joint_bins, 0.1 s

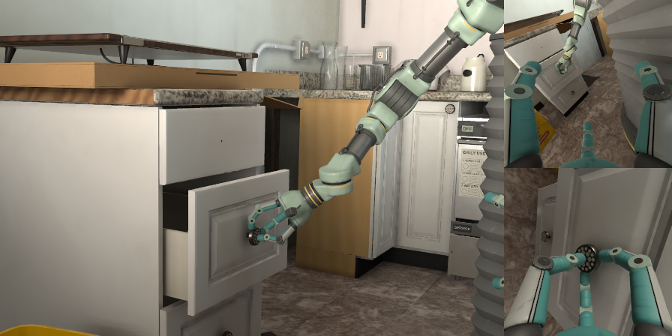R joints 13 47 -51 64 145 45 -45, 466 -563 120, 63 -49 -60, 5 -75 66, 29, tips 0 -13 142, 21 14 143, -27 9 147. L joints 34 35 -79 61 -48 86 121, 343 81 242, -25 -97 -7, -96 24 12, 142, tips 0 82 147, 71 -41 147, -71 -41 147. Torso joints 333. Camera 1203 719 480, -48 -87 -13, -87 48 2

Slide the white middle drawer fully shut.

135 124 129 111 131 115 130 29 128 126 129 131 130 129 124 130 130 128 128 128 128 128 128 128 255 128 128 128 128 128 128 128 128 128 128
